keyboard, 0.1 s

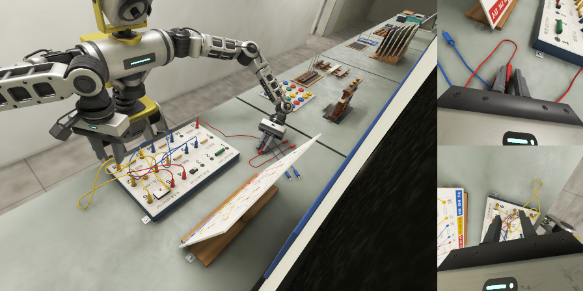R -221 425 401, 0 100 0, -98 0 21, 38. L 255 653 728, -45 57 -68, -84 0 55, 18. Base. Camera 1470, 7 67 74, 99 -11 0

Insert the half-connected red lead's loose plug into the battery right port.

-
